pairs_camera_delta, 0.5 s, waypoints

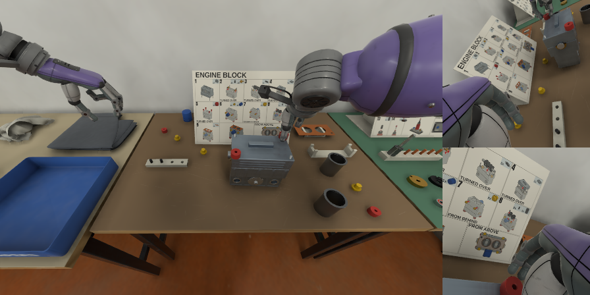R 194 -45 452, 0 69 72, 47 -64 61, 31, tips 14 23 124, 24 68 125, 6 70 126, -10 42 59. L -322 -93 408, 0 71 70, -86 36 -36, 38, tips 15 -21 124, 23 -73 126, 7 -74 125, -10 -40 66. Base. Head 0 45. Camera 1264, 0 -71 -71

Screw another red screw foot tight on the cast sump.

R: position x=+0 y=+1 z=+0 rotation rx=-0.2 ry=-38.8 rz=-37.7 thumb thumb_x=+0 thumb_y=+0 thumb_z=+0 index index_x=+0 index_y=+0 index_z=+0 middle middle_x=+0 middle_y=+0 middle_z=+0 ring ring_x=+0 ring_y=-1 ring_z=+7 | L: position x=+0 y=+0 z=+0 rotation rx=+0.0 ry=+0.0 rz=+0.0 index index_x=+0 index_y=+0 index_z=+0 middle middle_x=+0 middle_y=+0 middle_z=+0 ring ring_x=+0 ring_y=+0 ring_z=+0 | head pan=+0.0 tilt=-0.1
